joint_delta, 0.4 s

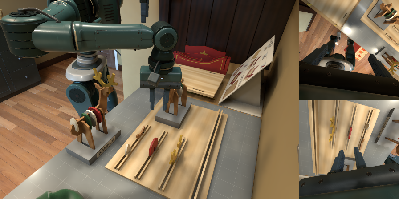R joints 99 88 -101 106 -90 88 -76, 369 -465 201, -1 0 -100, -100 -6 1, 26. L joints 136 6 -100 106 -46 76 -90, 284 -51 374, 0 0 -100, 0 -100 0, 110. Torso joints 496. Base. Camera 373 -945 543, -5 83 -56, 100 8 2

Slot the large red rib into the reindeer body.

R425523456466469382631500 B500500500
